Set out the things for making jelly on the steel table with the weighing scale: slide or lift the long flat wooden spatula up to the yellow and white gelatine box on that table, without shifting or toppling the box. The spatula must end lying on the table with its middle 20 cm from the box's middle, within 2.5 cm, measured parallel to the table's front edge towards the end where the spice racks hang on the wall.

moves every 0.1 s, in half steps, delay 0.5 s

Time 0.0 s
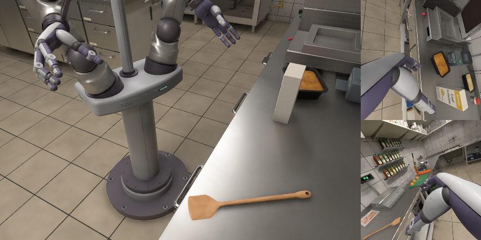C539 R438573391573550452451488413106t516488636i528615637m506616638r482616634 L544588485549539422454436438106t517512636i528385637m506384638r482384634

hold
Rt508504502i500504499m500501500
Rt541529501i502517492m500512499r500505499
Rt563562486i503527485m500527494r498516494
Rt556590463i504538472m500542482r497530486
Rt513597448i503527478m500540477r497530483
Rt485569459m500524484r497528478
Ri501506492m500510490r499512489
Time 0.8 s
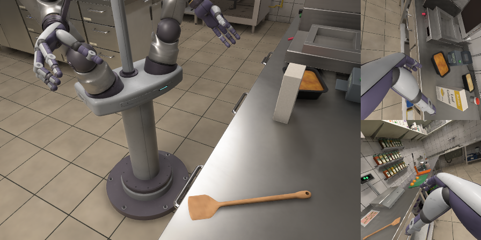C539 R438573391573550452451488413106t518488636i528615637m505616638r482616634 L544588485549539422454436438106t517512636i528385637m505384638r482384634

Rt487510496i500500499m500501498
Rt496502499i498485512m500494504r501495505
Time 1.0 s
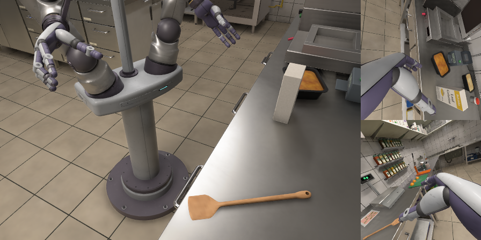C539 R438573391573550452451488413092t570527632i531636627m506634635r481626631 L544588485549539422454436438106t517512636i528385637m506384638r482384634

Rt501498502i496461521m500468518r502480514
Rt503496503i495450516m500448519r504460517
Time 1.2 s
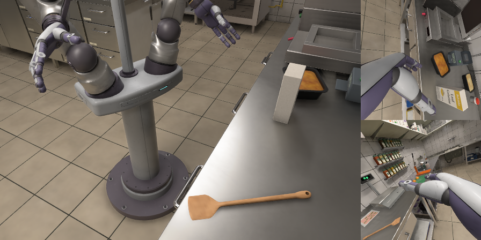C539 R438573391573550452451488413062t588576604i533653613m506657623r480643622 L544588485549539422454436438106t517512636i528385637m505384638r482384634

Rt505495503i496460507m500451513r505451512
Rt504496502m500469503r504460503
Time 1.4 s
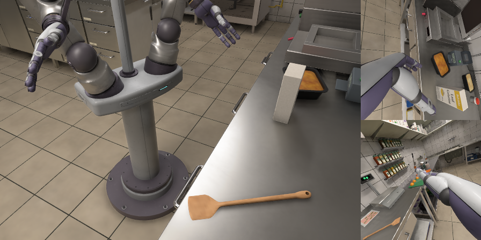C539 R438573391573550452451488413035t568610584i533658607m506666615r478656610 L544588485549539422454436438106t517512636i528385637m505384638r482384634

Ri499489499m500486499
Rm500492498
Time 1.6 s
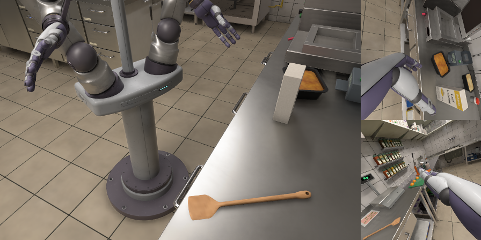C539 R438573391573550452451488413028t565611584i532649615m505663618r479653613 L544588485549539422454436438106t517512636i528385637m506384638r482384634

hold
R512504496498498502500
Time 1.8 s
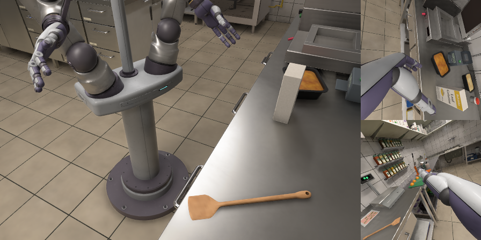C539 R438573391573550452451488413000t568608586i529615627m505627634r481627627 L544588485549539422454436438106t517512636i528385637m506384638r482384634

R529510490497494508500m500499500
R550516481494490515500
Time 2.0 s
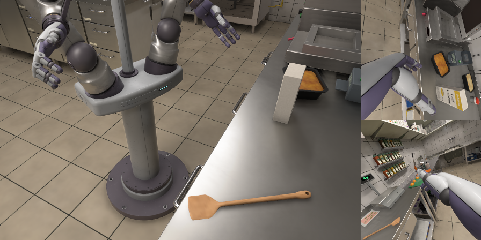C539 R438573391573550452451488413000t570606587i528604627m506611635r483605629 L544588485549539422454436438106t517512636i528385637m505384638r482384634

R567522475490488519500
R579528469491486521500
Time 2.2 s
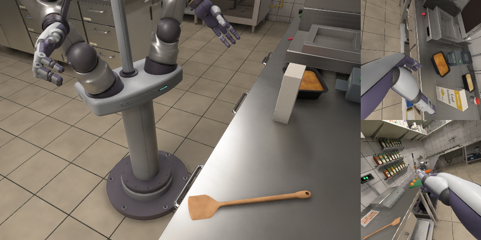C539 R438573391573550452451488413000t571605588i527599626m506604633r484597627 L544588485549539422454436438106t517512636i528385637m505384638r482384634

R588532466489484524500
R592534466487484524500
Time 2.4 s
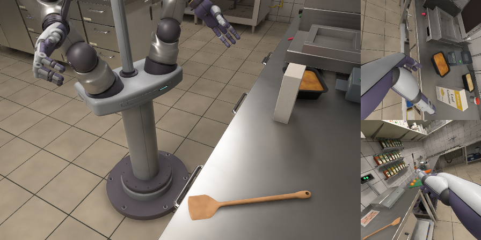C539 R440573390572550453453486413000t571605588i527598626m506603633r484597627 L544588485549539422454436438106t517512636i528385637m505384638r482384634

R590534466489484524500
R588536464489484524500
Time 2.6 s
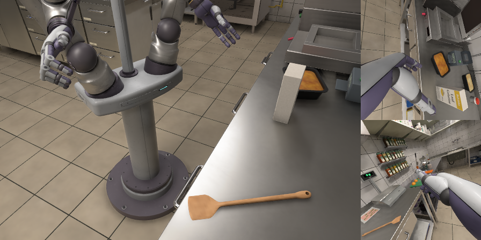C539 R446575388571554454457481412000t571605588i527598626m506603633r484597627 L544588485549539422454436438106t517512636i528385637m506384638r482384634

R588538464489484524500
R588538464489484524500
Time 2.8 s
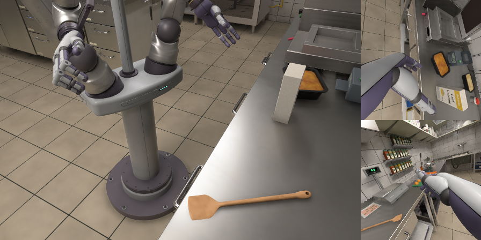C539 R452578386569557456462476410000t571605588i527598626m505603633r484597627 L544588485549539422454436438106t517512636i528385637m505384638r482384634

R588540464489484524500
R588544464489484522500
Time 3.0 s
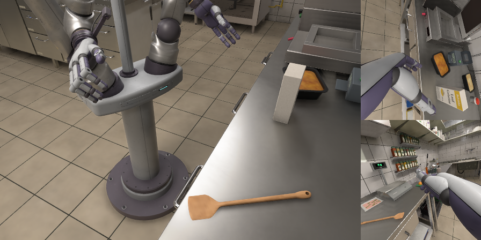C539 R462582382566562458471469410000t571605588i527598626m505603633r484597627 L544588485550539422454436438106t517512636i528385637m506384638r482384634

R586544462487484522500
R584546463487484522500
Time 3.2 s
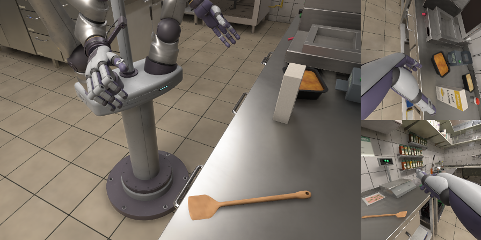C539 R474587377562567459482462409000t571605588i527598626m505603633r484597627 L544588485550539422454436438106t517512636i528385637m505384638r482384634

R580548463489486522500
R580552463489486522500
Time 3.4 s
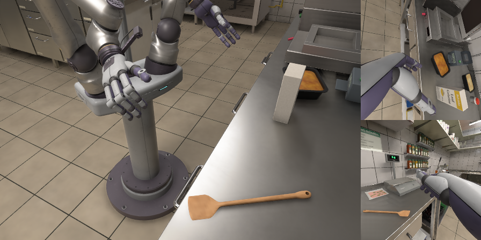C539 R481590374559570460489458410000t571605588i527598626m506603633r484597627 L544588485550539422454436438106t517512636i528385637m505384638r482384634

R578554463489484522500
R576556464489484524500
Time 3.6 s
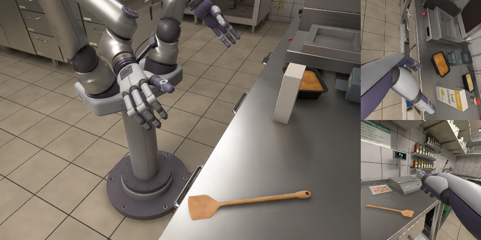C539 R491595370555574461498454411000t571605588i527598626m505603633r484597627 L544588485550539422454436438106t517512636i528385637m505384638r482384634

R574560464489486524500
R570566466489484522500
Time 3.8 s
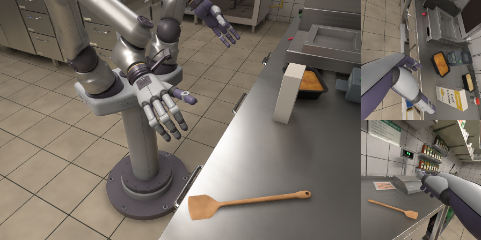C539 R502601365550577461510450414000t571605588i527598626m505603633r484597627 L544588485550539422454436438106t517512636i528385637m505384638r482384634

R564572467489484522500
R555572471488486520500
